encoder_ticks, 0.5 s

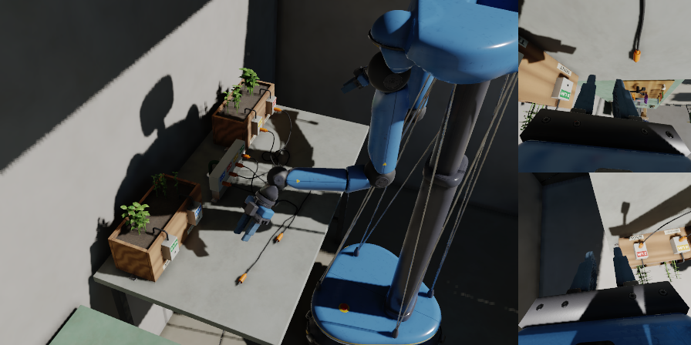R joints 54 -9 109 40 -78 -63, 412 -439 178, 70 9 -70, -13 99 0, 30. L joints 29 -11 103 -29 -60 48, 382 493 121, 24 62 -75, -93 36 -1, 30. Torso joints 816. Base. Camera -209 1413 1350, 37 -65 -66, -86 -50 1
2666,1949,3286,2500,1160,1333,30,2382,1920,3216,1717,1363,2590,30,816,0,0,2048

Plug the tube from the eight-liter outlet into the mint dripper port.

2666,1949,3286,2500,1160,1333,30,2483,1971,3140,1688,1327,2671,30,816,0,0,2048
